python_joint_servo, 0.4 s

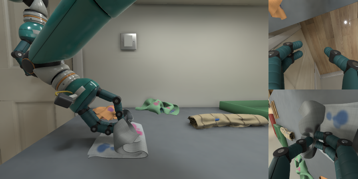R joints 142 -8 -126 50 125 -107 -22, 458 41 48, 1 -77 -63, -1 63 -77, 1, tips 0 -9 143, 12 9 145, -12 9 145. L joints 136 81 -94 87 -70 93 -166, 558 316 186, 1 -1 -100, -94 34 -1, 45, tips 0 32 145, 12 -30 147, -12 -30 146. Torso joints 351. Base. Head 0 5. Camera 183 0 157, 100 0 -9, 0 -100 0
right.servo_j([2.486, -0.138, -2.198, 0.872, 2.184, -1.865, -0.385])
right.gripper.move(0.001)
right.move_thumb(0.000, -0.009, 0.143)
right.move_index(0.012, 0.009, 0.145)
right.move_middle(-0.012, 0.009, 0.145)
left.servo_j([2.366, 1.406, -1.635, 1.515, -1.224, 1.630, -2.891])
left.gripper.move(0.045)
left.move_thumb(0.000, 0.032, 0.145)
left.move_index(0.012, -0.030, 0.147)
left.move_middle(-0.012, -0.030, 0.146)
torso.move(0.351)
base.move(0.000, 0.000, 0.000)
head.move(0.000, 0.086)

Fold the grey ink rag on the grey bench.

right.servo_j([2.550, -0.005, -2.110, 1.053, 2.198, -1.711, -0.315])
right.gripper.move(0.025)
right.move_thumb(0.000, -0.024, 0.145)
right.move_index(0.012, 0.023, 0.146)
right.move_middle(-0.012, 0.023, 0.147)
left.servo_j([2.364, 1.405, -1.636, 1.515, -1.224, 1.629, -2.891])
left.gripper.move(0.046)
left.move_index(0.012, -0.031, 0.147)
